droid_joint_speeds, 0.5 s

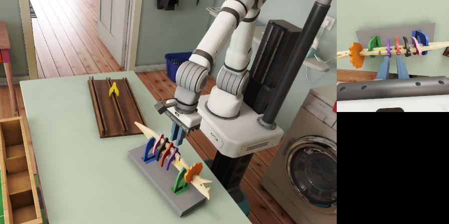R joints -30 15 111 0 54 20, 459 235 195, 0 0 -100, 19 -98 0, 15. Torso joints 440. Camera 876 767 770, -46 -67 -58, -87 46 16

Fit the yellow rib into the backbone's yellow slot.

[0.48, -0.19, 0.25, -0.01, -0.06, -0.18, 0.73, 0.000]
